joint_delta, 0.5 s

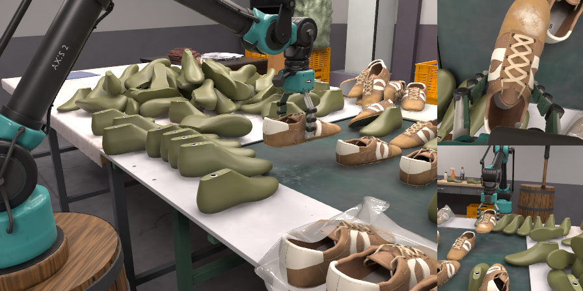R joints -43 36 115 0 90 -1, 736 449 95, 0 -1 -100, 69 -72 1, 87. Camera 740 -648 415, -18 93 -31, 98 18 -4

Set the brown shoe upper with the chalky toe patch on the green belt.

R422590445503496569490
